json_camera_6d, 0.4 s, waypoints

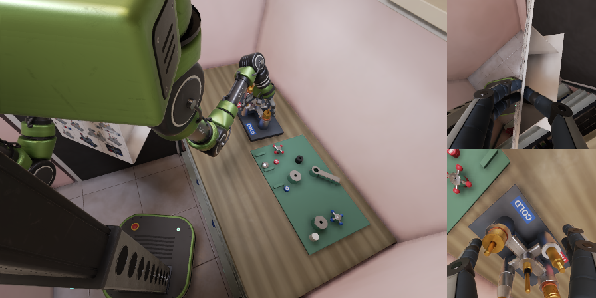R 159 -178 985, -8 56 82, -97 -25 8, 126, tips 0 -75 145, 12 74 147, -12 74 146. L -563 -188 799, -36 54 76, 35 -67 65, 0, tips 0 7 144, 12 -6 146, -12 -7 146. Base. Camera 1671, 8 -56 -82
{"right": {"position": [0.159, -0.178, 0.985], "rotation": [-0.247, 0.788, -0.564, -0.966, -0.249, 0.076], "gripper": 0.126, "thumb": [0.000, -0.075, 0.145], "index": [0.012, 0.074, 0.147], "middle": [-0.012, 0.074, 0.146]}, "left": {"position": [-0.563, -0.188, 0.799], "rotation": [-0.862, -0.504, -0.051, 0.355, -0.673, 0.649], "gripper": 0.000, "thumb": [0.000, 0.007, 0.144], "index": [0.012, -0.006, 0.146], "middle": [-0.012, -0.007, 0.146]}, "base": [0.000, 0.000, 0.000]}

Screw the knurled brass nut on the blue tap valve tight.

{"right": {"position": [0.162, -0.178, 0.986], "rotation": [-0.249, 0.787, -0.565, -0.965, -0.250, 0.078], "gripper": 0.126, "thumb": [0.000, -0.075, 0.146], "index": [0.012, 0.074, 0.146], "middle": [-0.012, 0.074, 0.146]}, "left": {"position": [-0.563, -0.190, 0.799], "rotation": [-0.862, -0.504, -0.051, 0.355, -0.673, 0.649], "gripper": 0.000, "thumb": [0.000, -0.017, 0.130], "index": [0.012, 0.018, 0.131], "middle": [-0.012, 0.017, 0.132]}, "base": [0.000, 0.000, 0.000]}
